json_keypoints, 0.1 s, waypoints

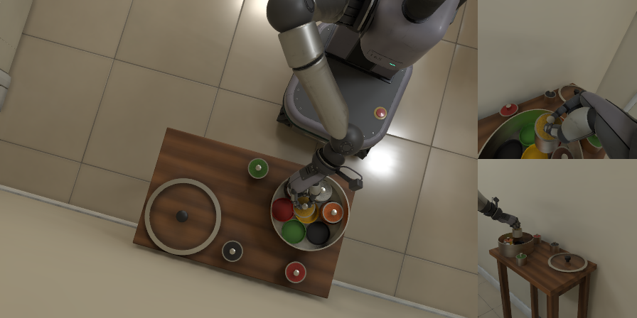R 539 -42 148, 51 35 -79, 57 -82 1, 3, tips 13 28 104, 13 49 105, 6 38 53, -9 36 47. Base. Camera 631 -168 1388, -10 -4 -99, -41 91 0
{"arm": {"points": [478.4, -83.0, 242.6, 532.9, -32.1, 147.9, 546.0, -51.0, 148.1], "thumb": [13.1, 27.9, 104.4], "index": [13.2, 49.4, 105.2], "middle": [5.8, 37.7, 52.9], "ring": [-8.8, 35.7, 46.6]}, "base": [0.0, 0.0, 0.000]}

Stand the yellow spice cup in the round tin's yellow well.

{"arm": {"points": [481.5, -61.5, 236.9, 535.3, -9.6, 142.5, 547.2, -26.0, 142.4], "thumb": [13.6, 37.1, 101.0], "index": [14.6, 40.7, 102.1], "middle": [5.7, 36.4, 54.5], "ring": [-8.9, 35.8, 46.4]}, "base": [0.0, 0.4, 0.001]}
